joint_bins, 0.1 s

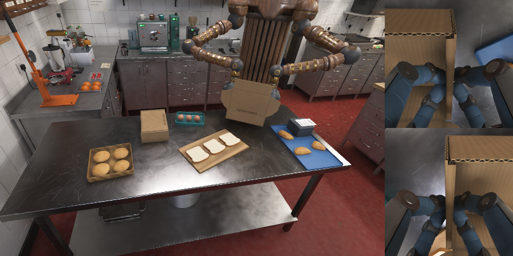R joints 46 71 -104 117 55 -84 30, 612 -124 983, 21 0 -98, 68 72 15, 9, tips 0 -16 177, 14 2 177, 3 13 178, -13 -3 177. L joints 41 83 -112 118 60 -73 40, 609 125 982, 21 0 -98, -70 70 -15, 13, tips 0 18 174, 15 -1 173, 1 -15 174, -15 1 174. Torso joints 475. Base. Camera 1923 12 1723, -77 -24 -59, -32 95 4

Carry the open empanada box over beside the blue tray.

127 126 125 125 125 130 128 0 128 128 128 128 128 128 128 128 128 128 128 128 128 126 125 126 125 130 128 0 128 128 128 128 128 128 128 128 128 128 128 128 127 128 128 128
